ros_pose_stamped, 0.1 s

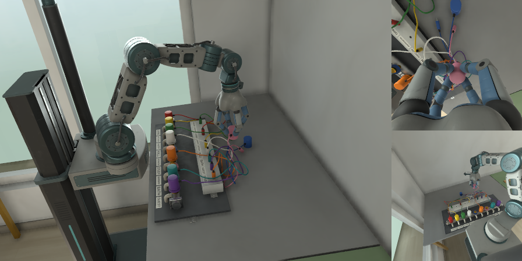R 511 -73 176, 1 -1 -100, 16 -99 1, 27, tips 0 -21 157, 23 0 157, 0 25 157, -23 0 157. Base. Camera 291 -1046 782, 7 85 -52, 98 -14 -10
pose: {position: {x: 0.5110, y: -0.0725, z: 0.1757}, orientation: {x: 0.997, y: 0.082, z: 0.007, w: 0.003}}
gripper: {position: 0.0273}
thumb: {thumb_x: 0.0000, thumb_y: -0.0211, thumb_z: 0.1567}
index: {index_x: 0.0231, index_y: 0.0000, index_z: 0.1568}
middle: {middle_x: 0.0000, middle_y: 0.0252, middle_z: 0.1571}
ring: {ring_x: -0.0233, ring_y: 0.0000, ring_z: 0.1568}
base: {forward: 0.0000, left: 0.0000, turn_left: 0.000}

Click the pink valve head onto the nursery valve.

pose: {position: {x: 0.4716, y: -0.0748, z: 0.1756}, orientation: {x: 0.962, y: 0.275, z: 0.003, w: 0.003}}
gripper: {position: 0.0123}
thumb: {thumb_x: 0.0000, thumb_y: 0.0118, thumb_z: 0.1348}
index: {index_x: -0.0221, index_y: 0.0000, index_z: 0.1213}
middle: {middle_x: 0.0000, middle_y: -0.0221, middle_z: 0.1204}
ring: {ring_x: 0.0218, ring_y: 0.0000, ring_z: 0.1213}
